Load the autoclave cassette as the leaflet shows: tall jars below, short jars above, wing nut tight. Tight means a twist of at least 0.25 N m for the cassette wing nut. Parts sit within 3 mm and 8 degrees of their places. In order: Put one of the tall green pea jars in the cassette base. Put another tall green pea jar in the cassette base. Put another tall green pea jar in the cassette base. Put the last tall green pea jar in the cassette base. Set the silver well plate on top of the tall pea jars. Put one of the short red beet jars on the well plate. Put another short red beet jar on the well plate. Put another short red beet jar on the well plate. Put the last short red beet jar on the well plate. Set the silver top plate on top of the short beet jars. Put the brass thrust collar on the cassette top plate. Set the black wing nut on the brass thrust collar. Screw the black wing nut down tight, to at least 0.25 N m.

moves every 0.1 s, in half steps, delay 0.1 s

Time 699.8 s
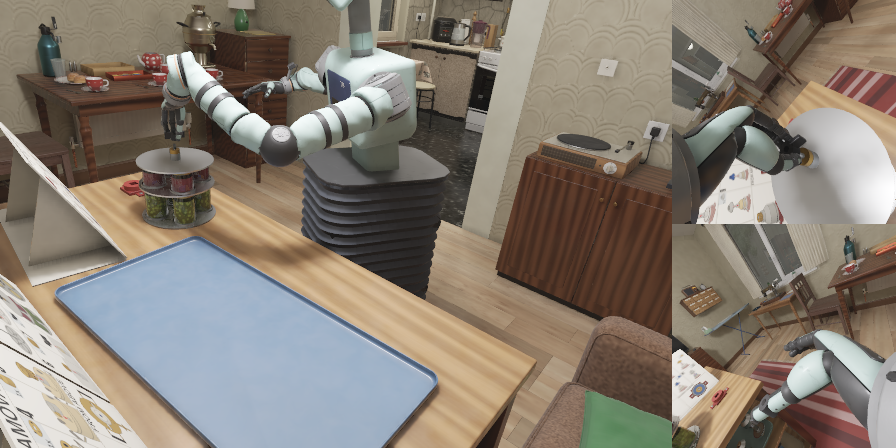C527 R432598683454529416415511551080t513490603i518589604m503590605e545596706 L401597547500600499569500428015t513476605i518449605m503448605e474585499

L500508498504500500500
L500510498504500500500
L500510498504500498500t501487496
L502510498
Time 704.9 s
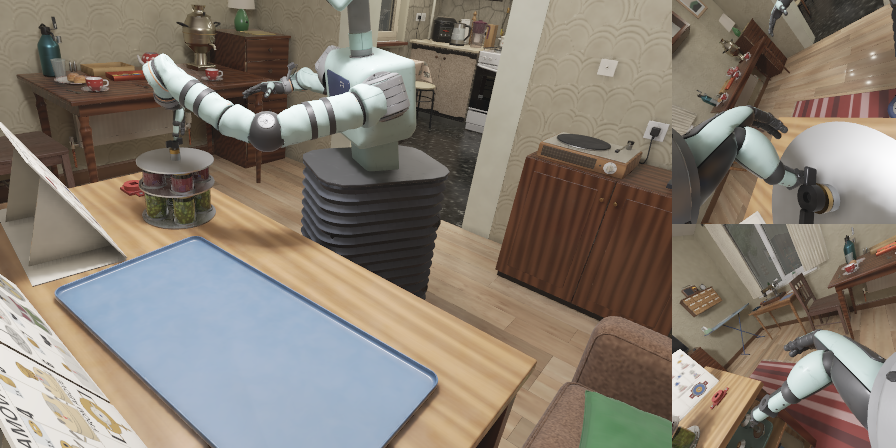C527 R432598683454529416415511551080t513490603i518589604m503590605e545596706 L400601559499600500517500401057t510495604i518425606m503424605e466581513

L520502476
L512502472t505503500
L504502470t503505500
L496502472t501506499
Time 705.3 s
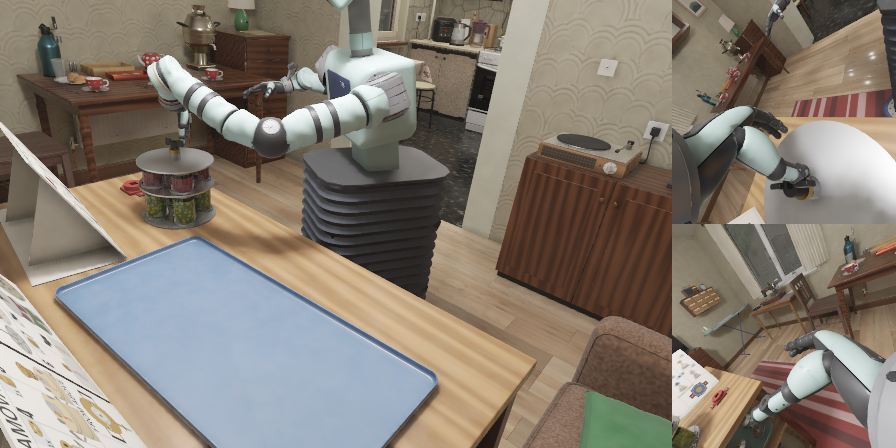C527 R432598683454529416415511551080t513490603i518589604m503590605e545596706 L403601555499600500517500401054t516492605i518425606m503424605e468583508

L488502476t499507499
L482502480t498507499
L478502488t496506499
L476500496t495505500
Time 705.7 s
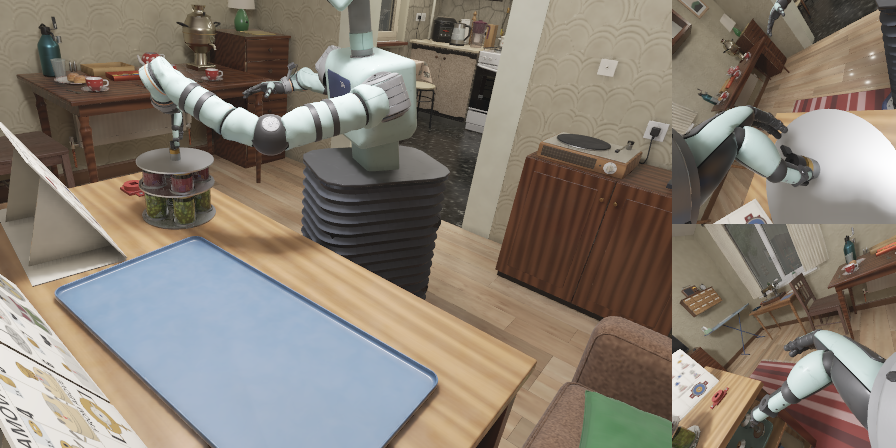C527 R432598683454529416415511551080t513490603i518589604m503590605e545596706 L400601550500600500517500401060t517497604i518425606m503424605e468582508

L476500504
L480502512t494501500
L486500520t494499500
L490500524t494497500
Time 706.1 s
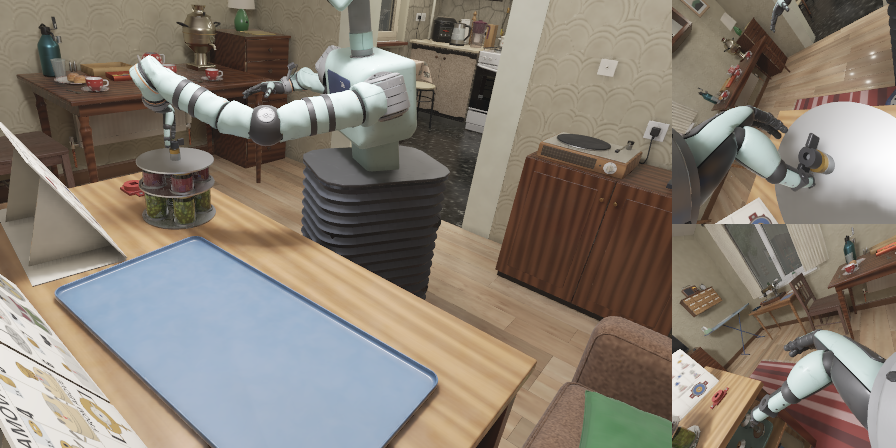C527 R432598683454529416415511551080t513490603i518589604m503590605e545596706 L395601552500600500517500401065t515502604i518425606m503424605e465578513

L498502526t495496500
L508502526t497494500
L516500524t499493500
L520500518
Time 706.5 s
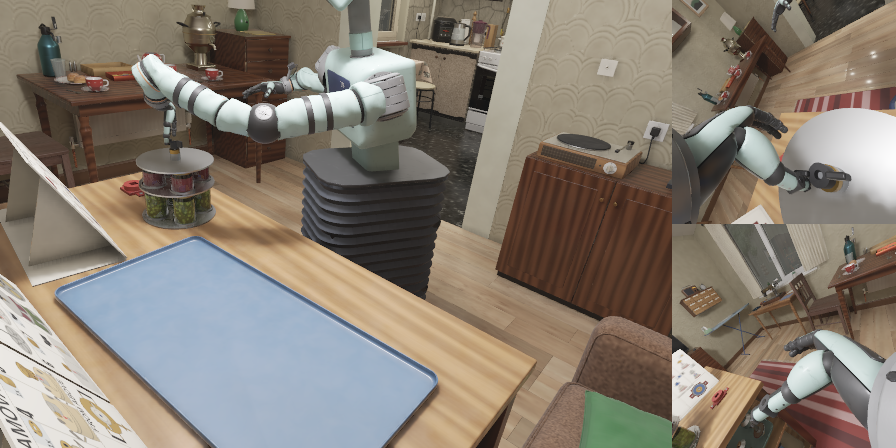C527 R432598683454529416415511551080t513490603i518589604m503590605e545596706 L395601557500600500517500401064t509501604i518425606m503424605e463577516

L526502512t502493501
L530502506t504494501
L530500496t506495501e512516484
L528500488t507497501e512514482
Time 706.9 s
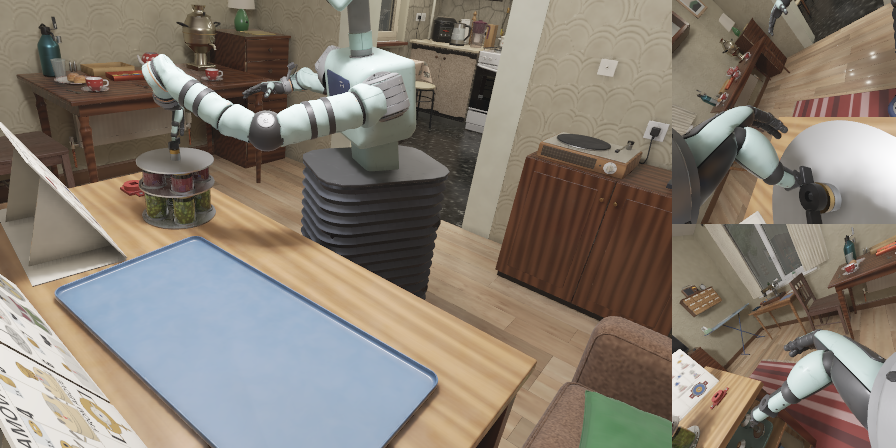C527 R432598683454529416415511551080t513490603i518589604m503590605e545596706 L399601560499600499517500401058t507495604i518425606m503424605e465581513

L524502480t508500501
L518504474
L508504470t506505500
L500502470t504506499
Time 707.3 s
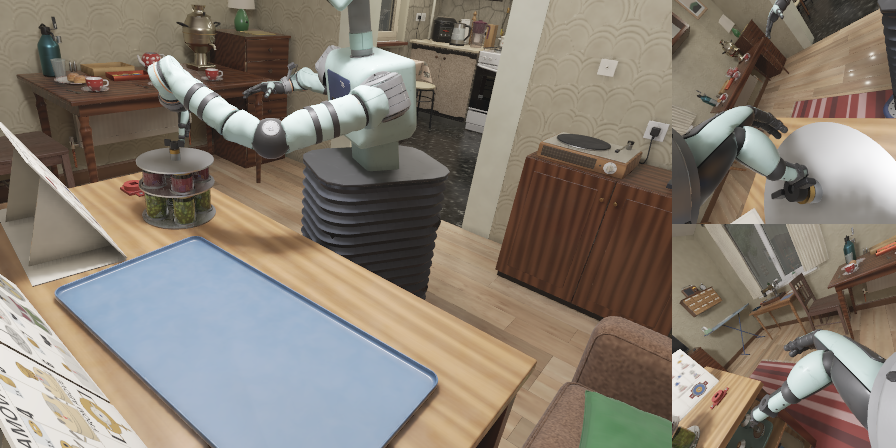C527 R432598683454529416415511551080t513490603i518589604m503590605e545596706 L403601556499600500517500401053t514491605i518425606m503424605e468584509

L490502474t502507499
L484502478t499507499
L480500484t497507500
L476500492t496506500
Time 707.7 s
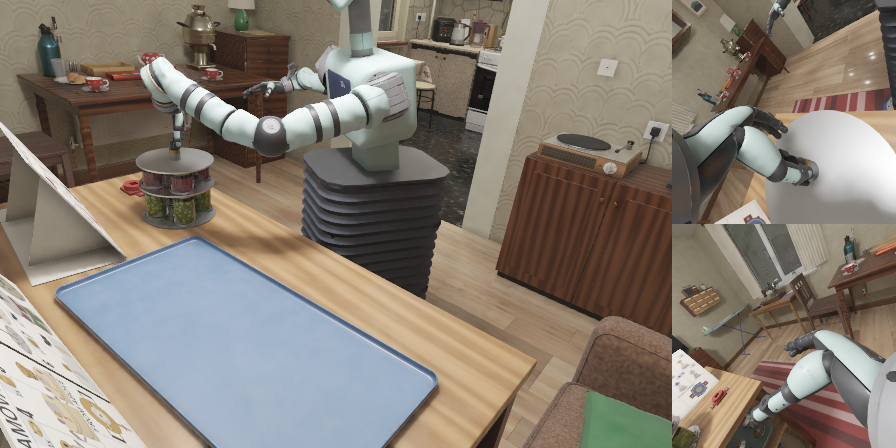C527 R432598683454529416415511551080t513490603i518589604m503590605e545596706 L401602550500600500517500401058t518496604i518425606m503424605e468583508

L476502500t495504500
L478502510t494502499
L482502516t493500499
L488502522t493499500
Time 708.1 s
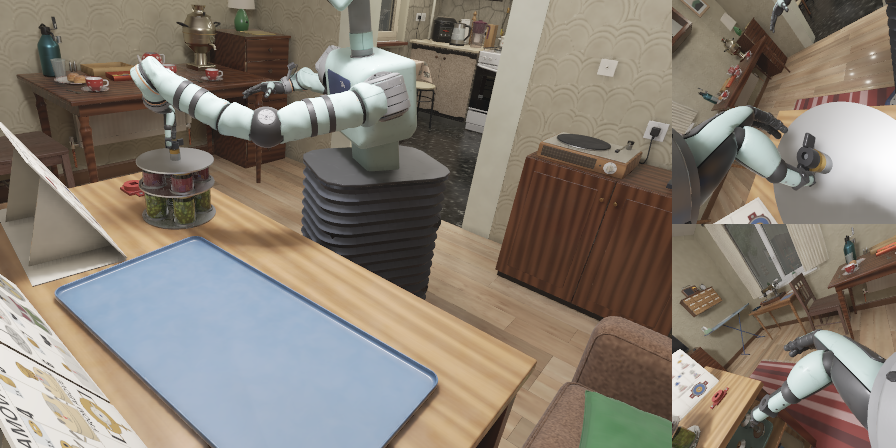C527 R432598683454529416415511551080t513490603i518589604m503590605e545596706 L395602551500600500517500401064t516501604i518425606m503424605e465579513

L496500526t494497500
L502500526t495496500
L510500524t497494500
L518500522t499494500
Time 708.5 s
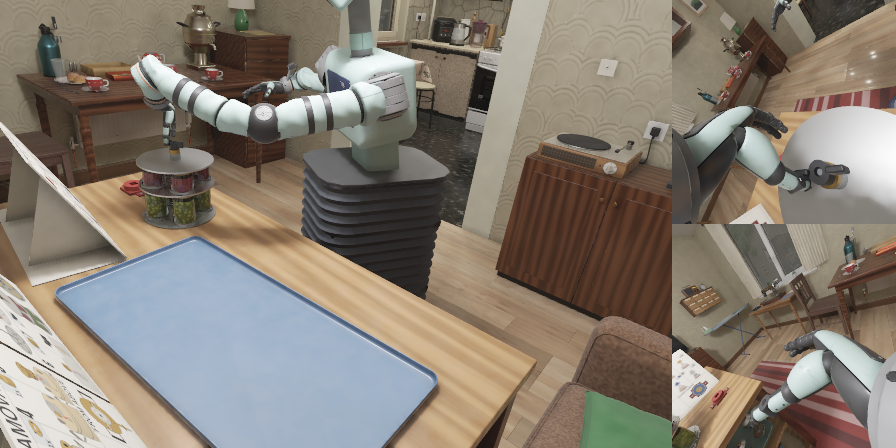C527 R432598683454529416415511551080t513490603i518589604m503590605e545596706 L394602557500600500517500401064t510501604i518425606m503424605e463578517

L524500516t501494501
L530502508t503494501
L532502500t505495501
L530502490t507496501
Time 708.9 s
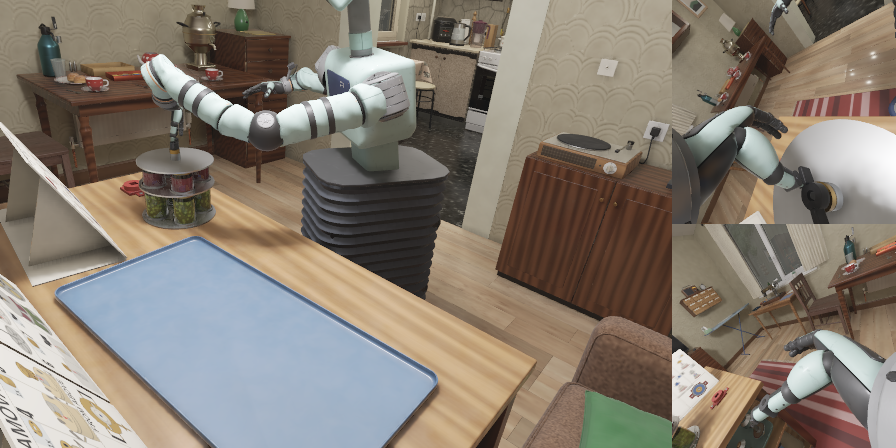C527 R432598683454529416415511551080t513490603i518589604m503590605e545596706 L399602560499600500517500401059t506496604i518425606m503424605e465581514

L526502482t508498501
L520502478t508501500
L512502472t506504500
L504502470t504505500
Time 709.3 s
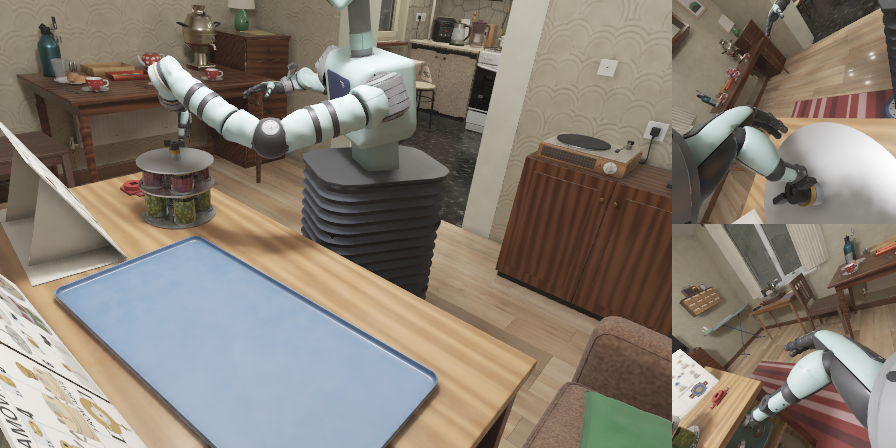C527 R432598683454529416415511551080t513490603i518589604m503590605e545596706 L403602556499600500517500401053t513491605i518425606m503424605e468584509

L494502472t502507500
L490502476t500507500
L492502484t499507499
Lt497506499
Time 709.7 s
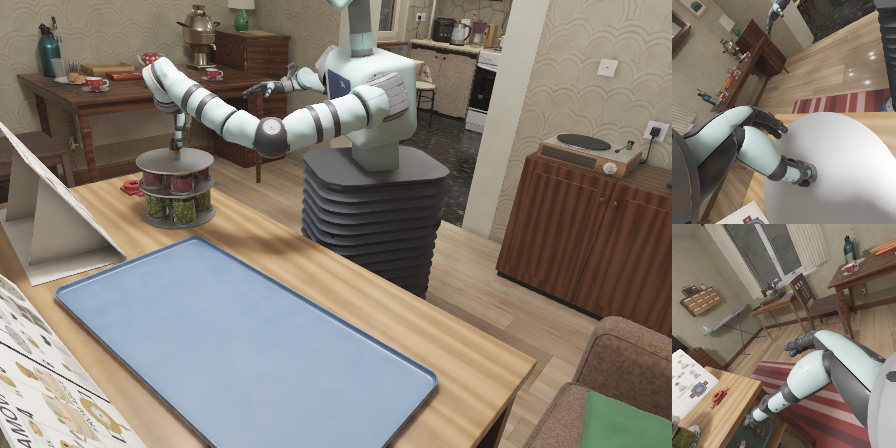C527 R432598683454529416415511551080t513490603i518589604m503590605e545596706 L402602551500600500517500401058t517495605i518425606m503424605e469583508

Lt496505499
Lt495504499
hold
Lt495503500
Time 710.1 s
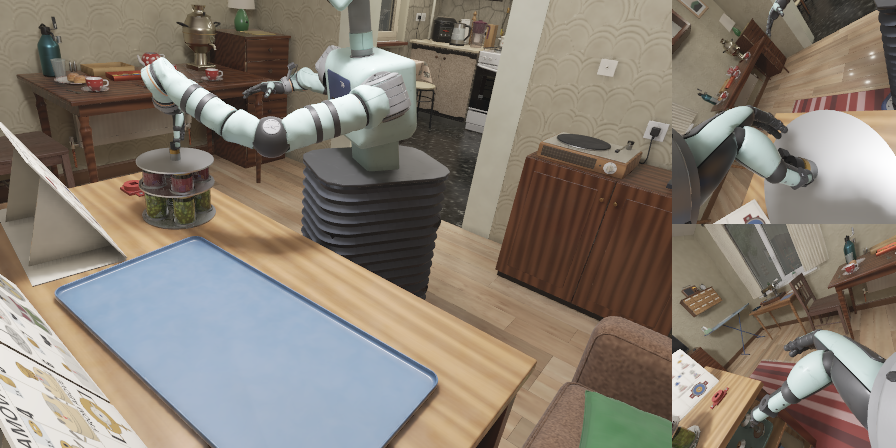C527 R432598683454529416415511551080t513490603i518589604m503590605e545596706 L402602551500600500517500401061t515498604i518425606m503424605e468583508

Lt495502500
hold
Lt496500500
Lt497499500
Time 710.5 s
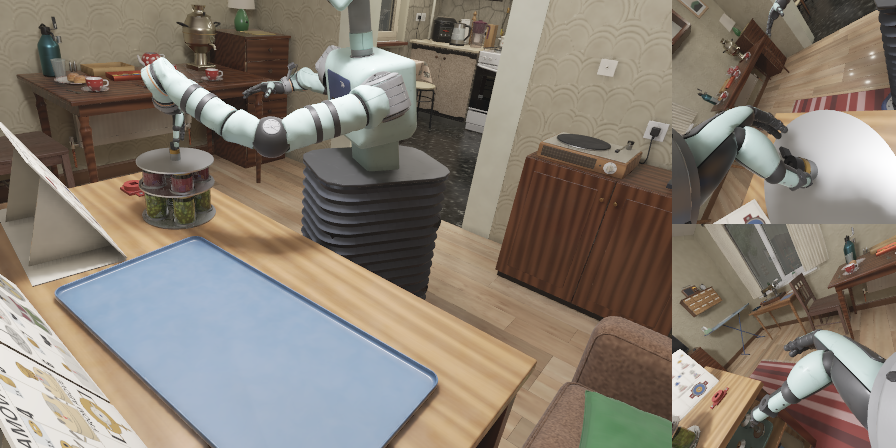C527 R432598683454529416415511551080t513490603i518589604m503590605e545596706 L402602551500600500517500401063t513500604i518425606m503424605e468583508

hold
Lt497499500
L498502498t497498500
L486500494
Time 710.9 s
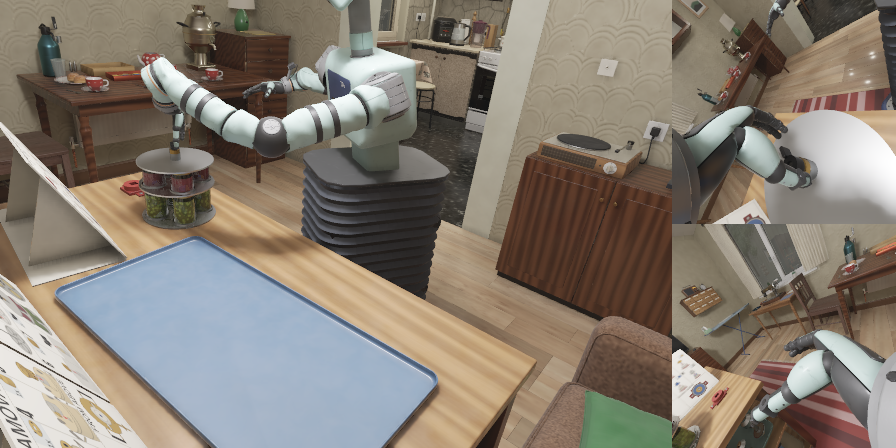C527 R432598683454529416415511551080t513490603i518589604m503590605e545596706 L401602551500600500517500401062t512499605i518425606m503424605e468583508

L478500494t498498500
L476502500
L476500508500500500500t498498499
L480500516
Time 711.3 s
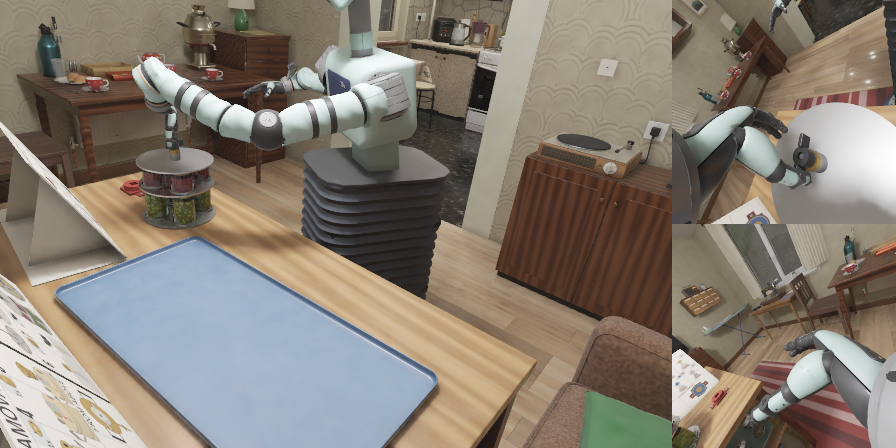C527 R432598683454529416415511551080t513490603i518589604m503590605e545596706 L396602550500600500517500401061t513498605i518425606m503424605e466580511

L486502520
L494500524
L504500528
L512500526t498497500
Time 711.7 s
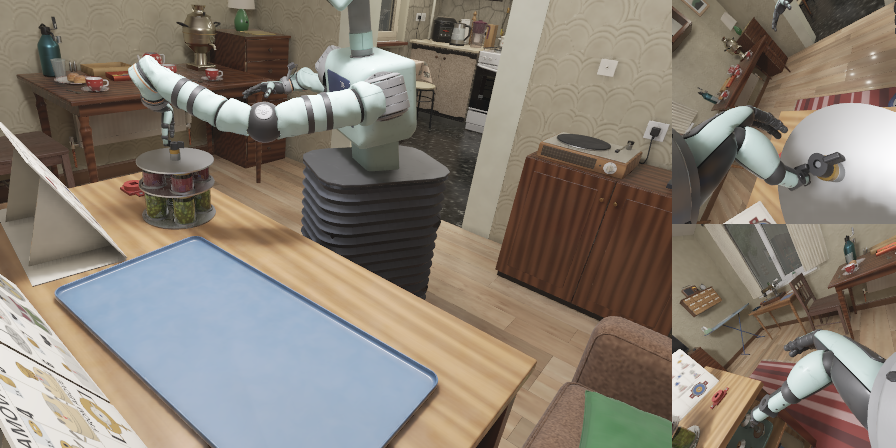C527 R432598683454529416415511551080t513490603i518589604m503590605e545596706 L394602555500600500517500401061t512498604i518425606m503424605e463577517

L518500522t499497501
L524502516t501497501
L528502508500498500500
L528502500500494500500t504496501
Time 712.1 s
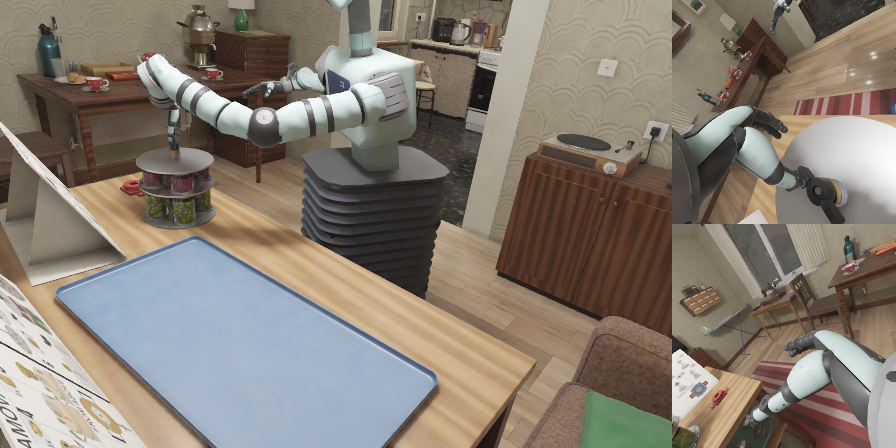C527 R432598683454529416415511551080t513490603i518589604m503590605e545596706 L397602559500600500517500402060t508498604i518425606m503424605e464580516

L526502490500486500500t506498501
L520502482502474498500t507499500
L510502474502466500500t507501500
L502502468500464500500t506504500
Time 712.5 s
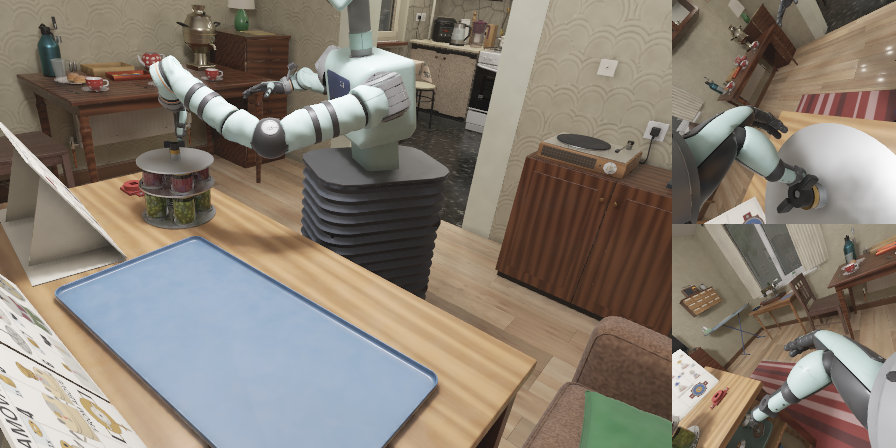C527 R432598683454529416415511551080t513490603i518589604m503590605e545596706 L401602558500600500531500405054t511492605i518425606m503424605e468584509

L494502464500462500500t504506500
L484502464502462500500t502507500e510504484
L478502466502464500500t499507499e504500492
L472502472500464500500t497506499e498494498
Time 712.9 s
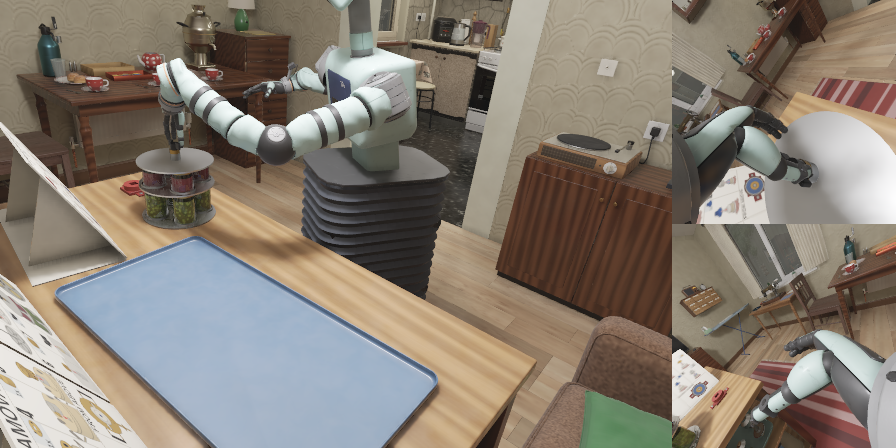C527 R432598683454529416415511551080t513490603i518589604m503590605e545596706 L399602551500600500556500417057t518495605i518425606m503424605e472586504

L468502480498464500500t495505499
L468502490500464502500
L470500496500464502500t494501500
L472500504500464502500t493499500
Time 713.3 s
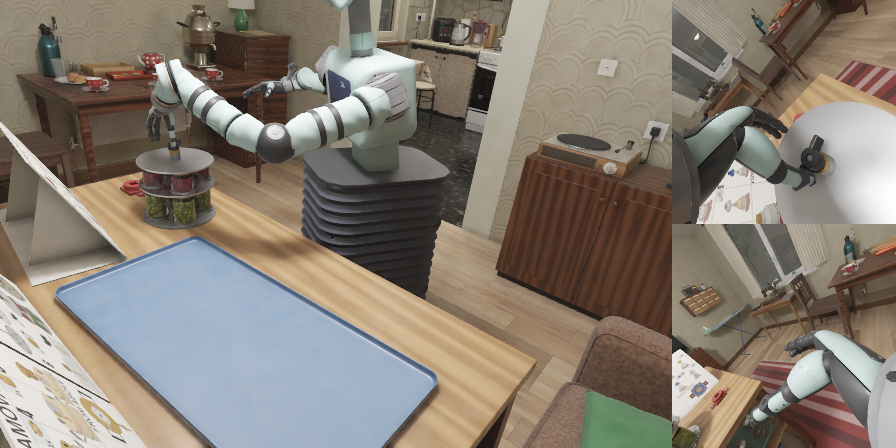C527 R432598683454529416415511551080t513490603i518589604m503590605e545596706 L392602547500600500577500436064t517501604i518425606m503424605e471585504

L478502510500464502500t493497500
L486502514500464500500t495495500
L494502518500464500500t497494500
L502500520500464502500t501493501
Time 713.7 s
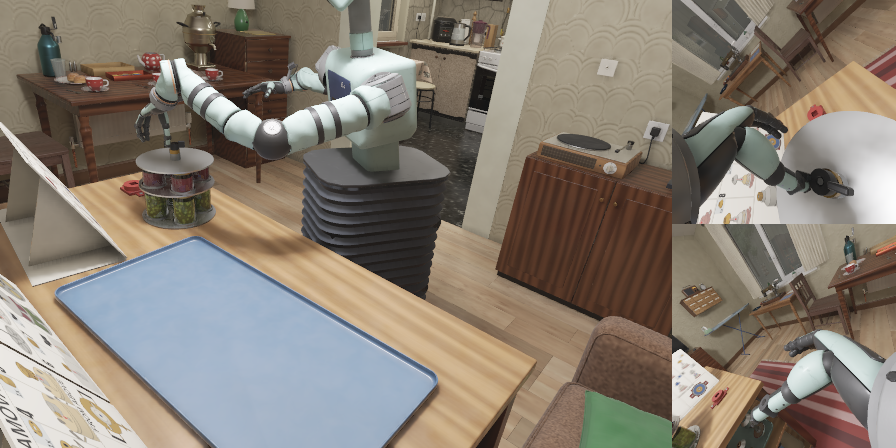C527 R432598683454529416415511551080t513490603i518589604m503590605e545596706 L387602549501600500591499460065t508502604i518425606m503424605e469584507

L510500518500464502500t505492501
L520500514500464500500t510492502
L528502510500462500500t515494502
L532502504500462500500t517498502
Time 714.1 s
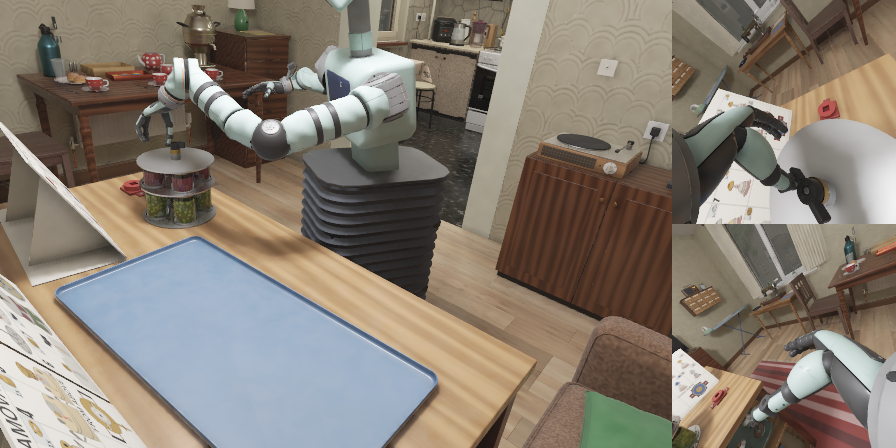C527 R432598683454529416415511551080t513490603i518589604m503590605e545596706 L389602550500600500599500486054t499492603i518425606m503424605e469584506

L532502494500462500500t518504502
L530504482500462500500t519509501
L526506474500462500500t516512500
L522506472500462498500t513516500
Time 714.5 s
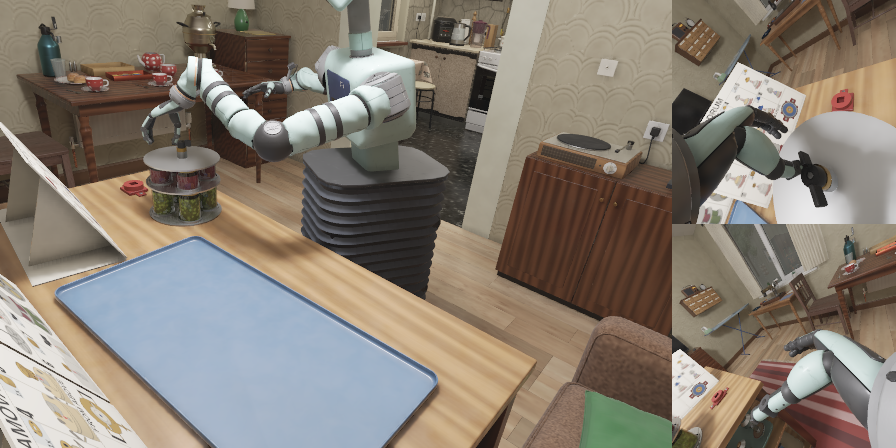C527 R432598683454529416415511551080t513490603i518589604m503590605e545596706 L394601548499600500599501514046t514483604i518425606m503424605e471584504

L518504476500464498500t508520500
L514502480498464500500t503523499
L516502488498464498500t498525499
L524502502500464498500t495525498
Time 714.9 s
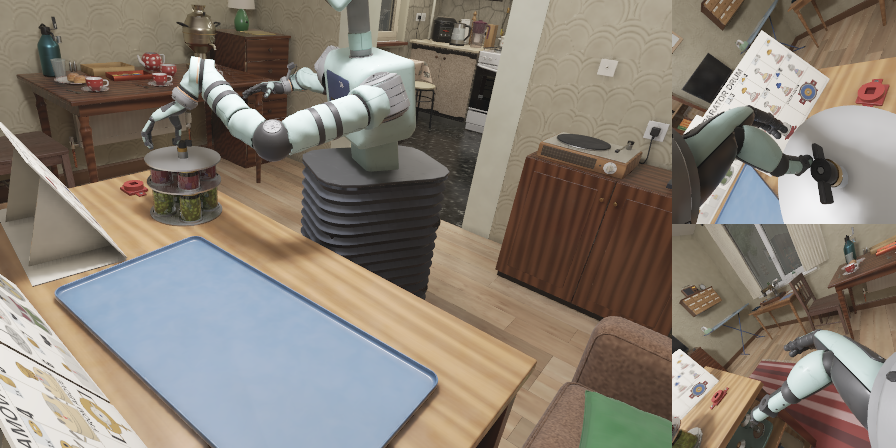C527 R432598683454529416415511551080t513490603i518589604m503590605e545596706 L396602542499600500591501542050t525487604i518425606m503424605e471583503

L526502514500466500500t495525497
L522504522500466500500t494523496
L518504522500470498500t494519496
Lt496516496
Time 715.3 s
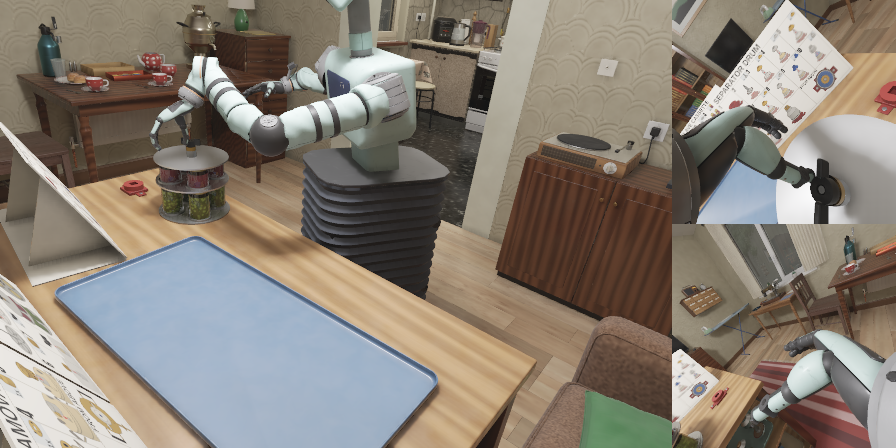C527 R432598683454529416415511551080t513490603i518589604m503590605e545596706 L400602544499600501576500564063t517500605i518425606m503424605e468581507

Lt496513496
Lt497509496
L506500504500500500500t497508497
Lt497506497
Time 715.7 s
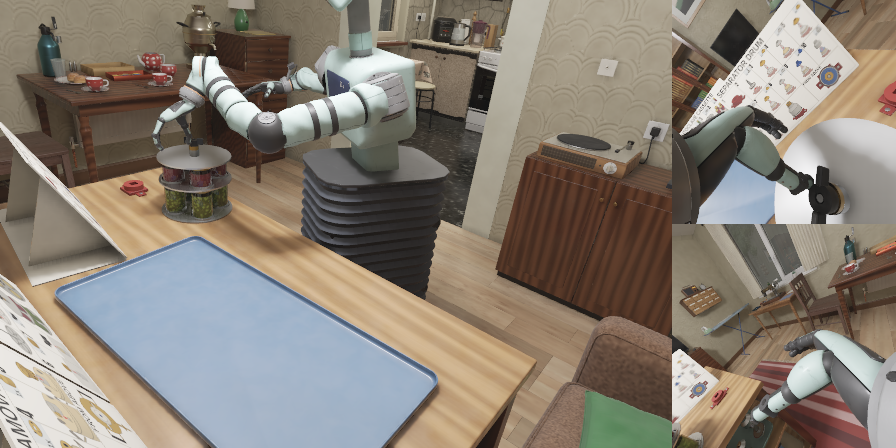C527 R432598683454529416415511551080t513490603i518589604m503590605e545596706 L400602545500600500574500568065t514503603i518425606m503424605e467580508

Lt498505497
L506498500500502498500t498507497
L504488498
L504478500
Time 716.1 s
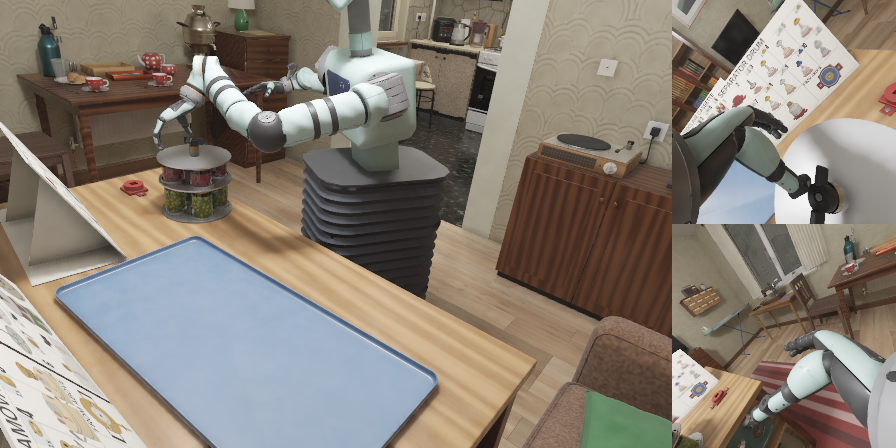C527 R432598683454529416415511551080t513490603i518589604m503590605e545596706 L400602545500600500573500568065t512502602i518425606m503424605e467580509

L510472506
L518474514t501496502e494464496
L530484526t501490504e494446492
L540496534t502490504e496436490
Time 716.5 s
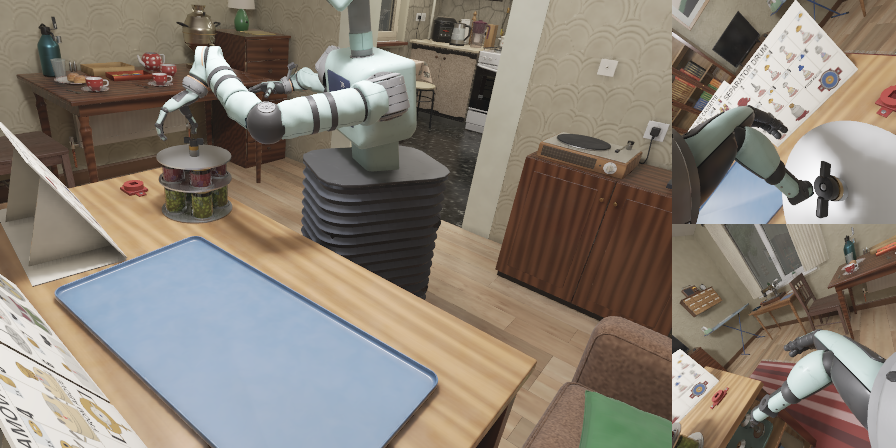C527 R432598683454529416415511551080t513490603i518589604m503590605e545596706 L402596548500600500574500567069t511506601i518425606m503424605e466575508

L542500536t501493502e496438496
L536508532t501496501e496450500
L526520520e498466502
L514528508e500484500
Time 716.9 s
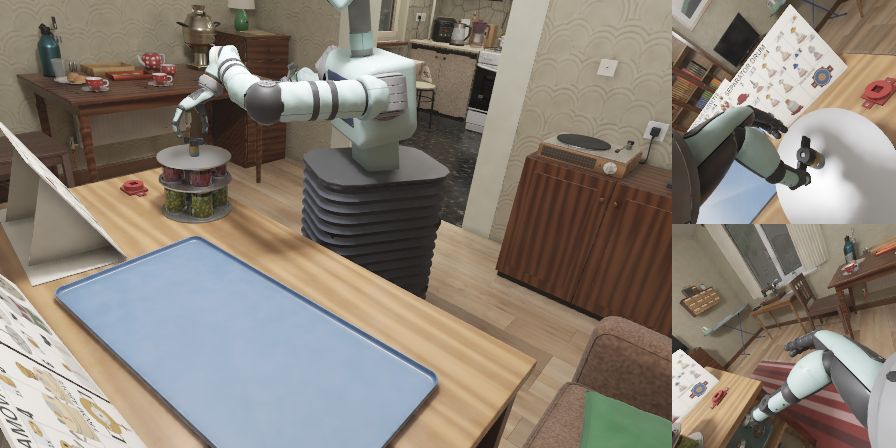C527 R432598683454529416415511551080t513490603i518589604m503590605e545596706 L410597555500600499574501567060t513498604i518425606m503424605e465564507

L506528502
L504524500
L502512500
hold
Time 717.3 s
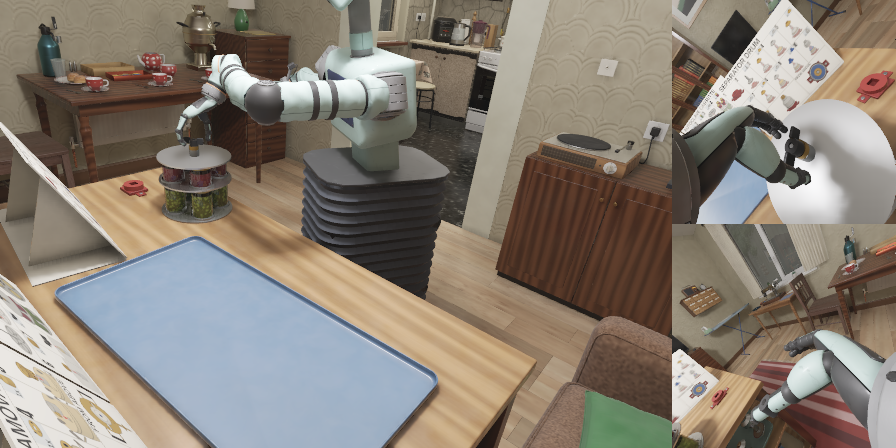C527 R432598683454529416415511551080t513490603i518589604m503590605e545596706 L411602556500600500574500567060t513497605i518425606m503424605e465564507

hold
L500502496500506500500t500499500m500502500
L498502494500512500500t500493500i500505500m500507500
L500502494500514500500t500489500i500510500m500512500
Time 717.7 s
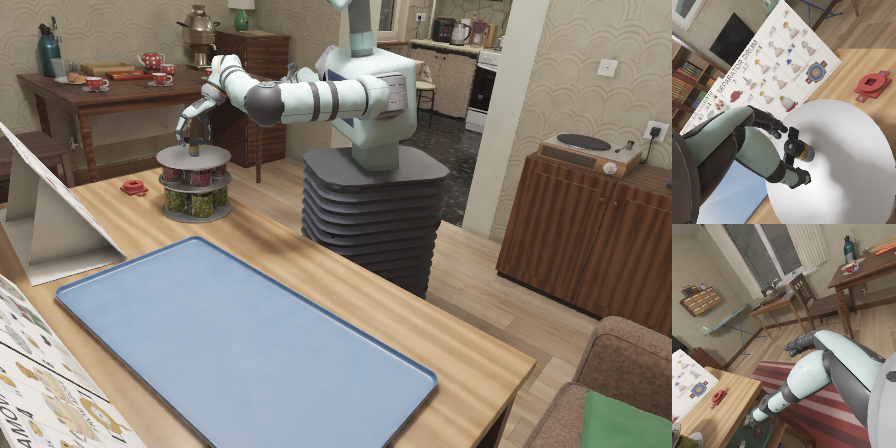C527 R432598683454529416415511551080t513490603i518589604m503590605e545596706 L411602556501600500576500565059t513497605i518425606m503425605e466564507

L502502498502514500500t500489500m500512500
L502502500500514500500t500490500i500510500m500505500
L502502498500514502500t500497500i500505500m500505500
L502502498500514500500t500497500i500505500
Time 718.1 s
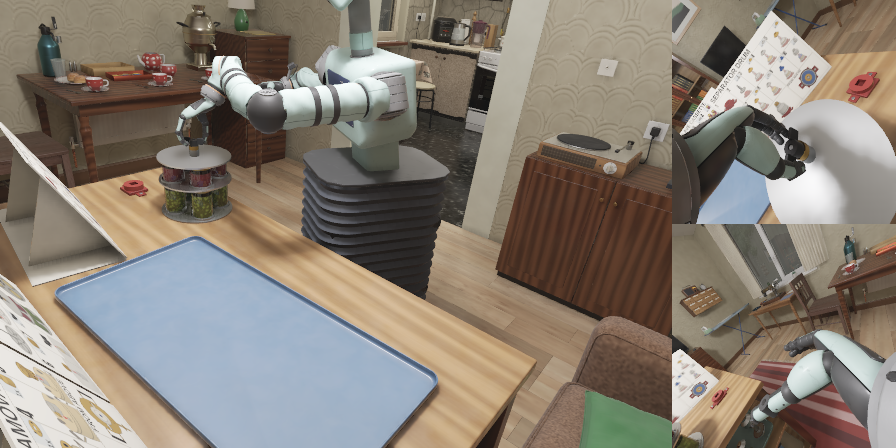C527 R432598683454529416415511551080t513490603i518589604m503590605e545596706 L410602556501600500582500557036t513485605i518436606m503436605e467568504

L502500498500516500500i500504499m500502500
L502500498500524500500t501489498i500509498m500504499
L502502498502532500500t500498500i500502500m500501500
L502502498502536500500i500498500
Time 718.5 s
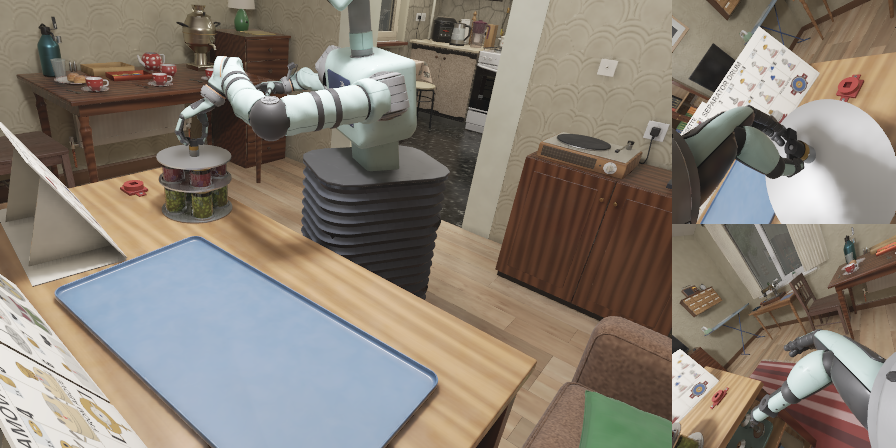C527 R432598683454529416415511551080t513490603i518589604m503590605e545596706 L410602555501600500590499543027t514481604i518442605m503440605e469571502

L502502498500538500500t498501500i500497500m500499500
L502502498500538502500i501497500m500499500
L502502500500538502500t496500500e514526486
L500502500500538500500t495500499
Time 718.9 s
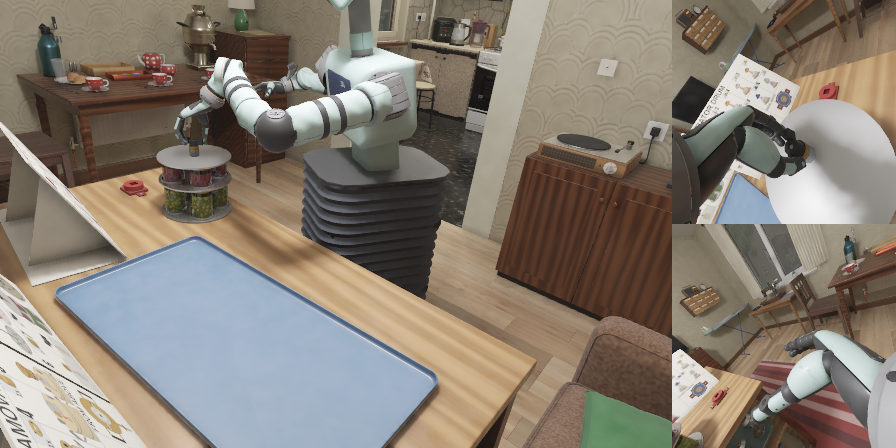C527 R432598683454529416415511551080t513490603i518589604m503590605e545596706 L410602555500600500599500516030t516482605i517440605m503440605e472576498

L500502500502536500500t494500499
L502502500502536500500
L502502500500538500500t493500500
L502502500500538500500i502499500
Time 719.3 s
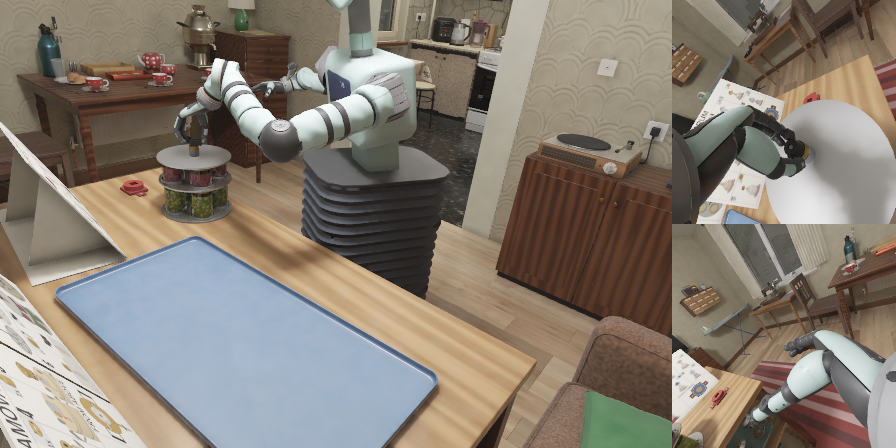C527 R432598683454529416415511551080t513490603i518589604m503590605e545596706 L410602555501600500599499488030t515482604i517439605m503440605e475581495

L502502500500538500500t493500500
L502502500500538500500t493500500i502500500
L500502500500538500500t492500500
L500502500502538500500
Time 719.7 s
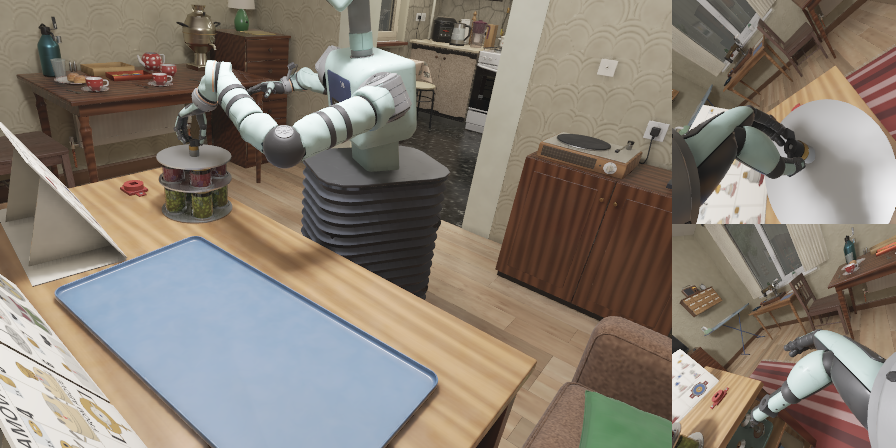C527 R432598683454529416415511551080t513490603i518589604m503590605e545596706 L410602555501600500591499458031t515482605i517439605m503440605e477584494

L502502500502538500500
L502502500500540502500t491499499i502500501
L502502500500540502500i502501501
L502502500500538500500t490499499
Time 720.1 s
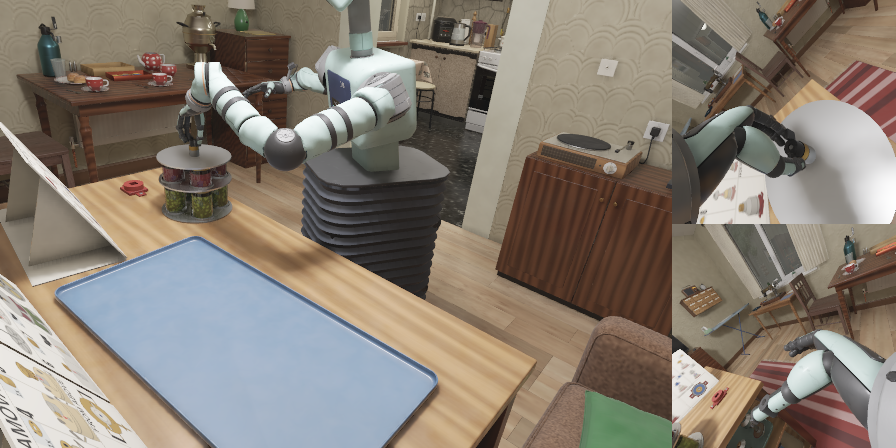C527 R432598683454529416415511551080t513490603i518589604m503590605e545596706 L410602555500600500578500437031t515482605i517438606m503440605e478585494

L502502500500538500500
L502502500500540500500
L502502500500540500500t489499498
L502502500500540500500i503502499
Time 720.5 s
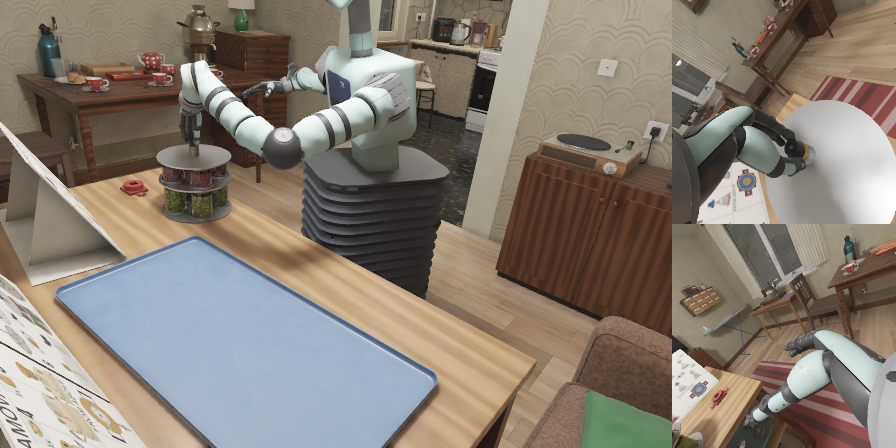C527 R432598683454529416415511551080t513490603i518589604m503590605e545596706 L409602556501600500557500418031t515483605i517438606m503440605e476585495

L504502500500536502500t488498498
L504502500500524502500
Lt487498498
hold
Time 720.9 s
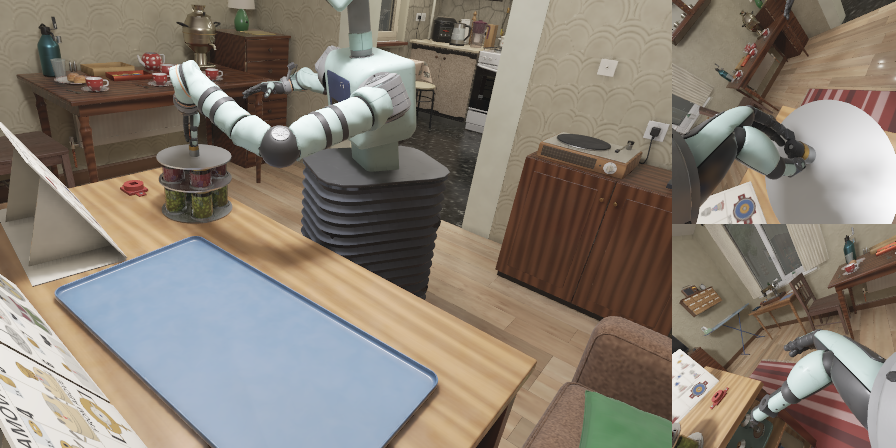C527 R432598683454529416415511551080t513490603i518589604m503590605e545596706 L409602556500600501540500408031t515483604i517439605m503440605e475585498

Lt486498498i503503499
Lt488498499i502502500
Lt492502500i502498500m500496500
Lt495509501i501491501m500490501
Lt497514500i501487500m500486500
Lt497514500i501486500
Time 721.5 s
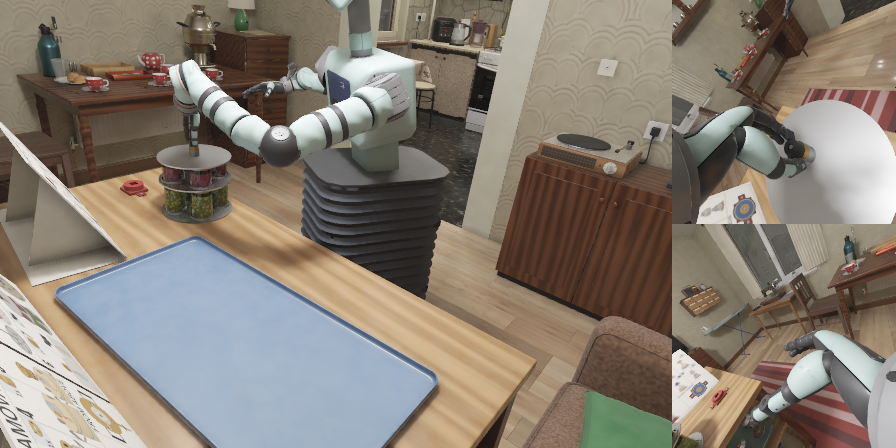C527 R432598683454529416415511551080t513490603i518589604m503590605e545596706 L409602556500600500540500408039t515486605i517435606m503434606e475585498

Lt498512499i501489499
Lt500504500i500496500m500497500
hold
Li500502500
Lt500499500
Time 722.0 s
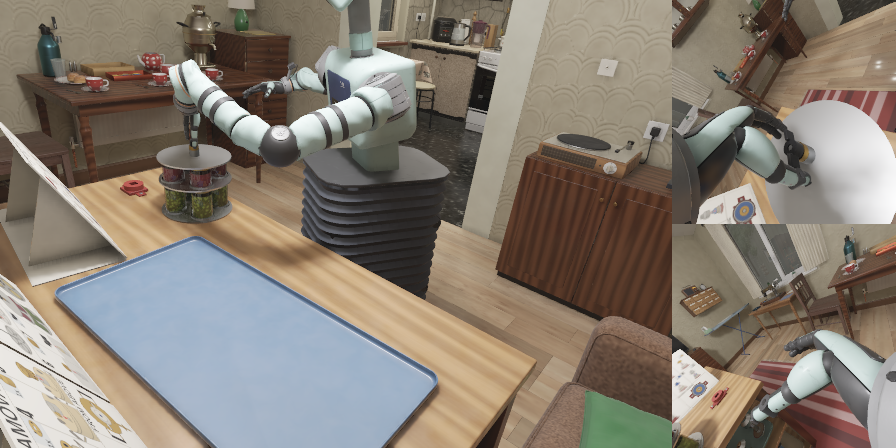C527 R432598683454529416415511551080t513490603i518589604m503590605e545596706 L409602556500600500539500408061t512498605i518424605m503424605e474585498

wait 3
L502490498500492500500
L504478498500484500500e500488496
L510472498502478496500
L518468498504474492500
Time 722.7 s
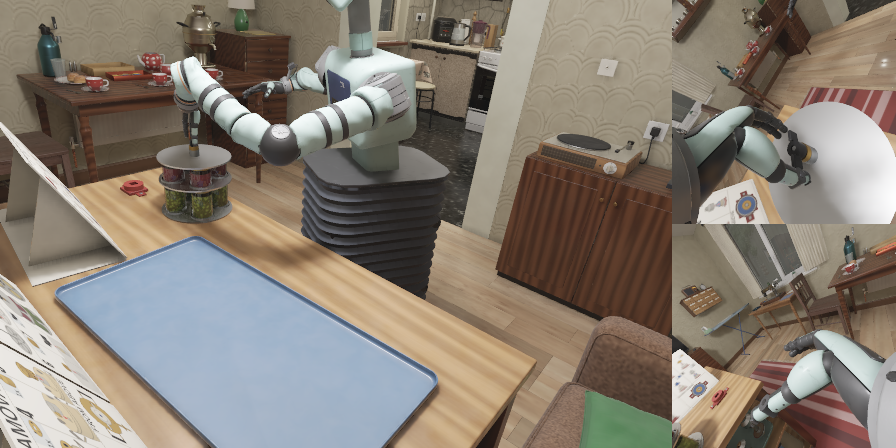C527 R432598683454529416415511551080t513490603i518589604m503590605e545596706 L409600556500600500544500410060t512497605i518425605m503424605e475584497

L530470494506472490500
L540472492510472486500
L548476490514474482500
L552480490516474482500
